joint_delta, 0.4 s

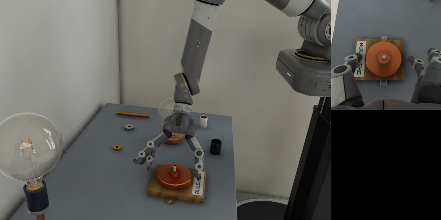R joints -14 56 -2 114 89 40 -85, 528 258 61, 11 58 -81, 99 -16 2, 129, tips 0 -79 176, 30 113 166, 0 74 178, -30 112 167. Torso joints 873. Base. Camera 542 1070 656, 2 -90 -44, -100 -4 4

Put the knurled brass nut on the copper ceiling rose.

R477467443429271476541473t500512500i500512491m500483500r500513490 B500500500
